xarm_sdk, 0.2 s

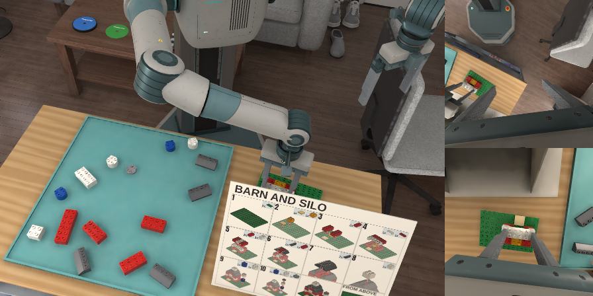R 644 27 65, 0 0 -100, -59 -81 0, 66. L 550 331 286, 0 0 -100, -15 99 0, 128. Base. Camera 1213 -349 1064, -58 20 -79, 26 96 6
right.set_servo_cartesian([644.2, 26.8, 64.6, 179.8, 0.1, -35.9])
right.set_gripper_position(436)
left.set_servo_cartesian([550.3, 331.0, 286.2, 179.9, -0.1, -171.3])
left.set_gripper_position(850)
base.move(0.0, 0.0, 0.0)

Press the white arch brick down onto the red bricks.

right.set_servo_cartesian([625.1, -6.6, 100.4, 179.7, 0.1, -38.9])
right.set_gripper_position(701)
left.set_servo_cartesian([549.0, 330.7, 287.5, 179.9, 0.0, -171.3])
base.move(0.1, 0.0, 0.0)
